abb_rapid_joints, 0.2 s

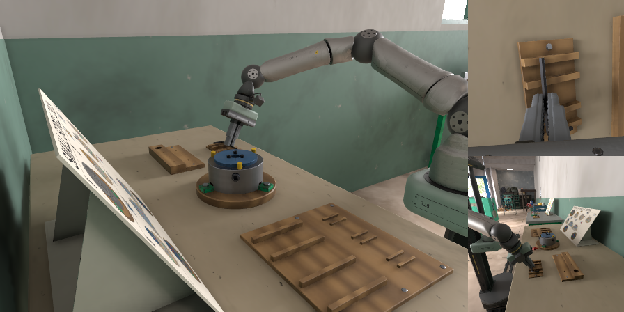R joints 100 64 67 83 143 -52 51, 418 -510 25, 47 11 -88, 88 0 47, 4. Torso joints 451. Camera 905 367 348, -47 -82 -35, -86 50 -2
MoveAbsJ [99.8,63.6,67.3,83.1,143.0,-52.5,51.4], vmax, fine, tool0;
g_MoveTo 4.3;
Set_torso [450.9];

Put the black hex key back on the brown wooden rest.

MoveAbsJ [99.5,63.5,67.1,82.9,143.0,-52.9,51.6], vmax, fine, tool0;
g_MoveTo 19.3;
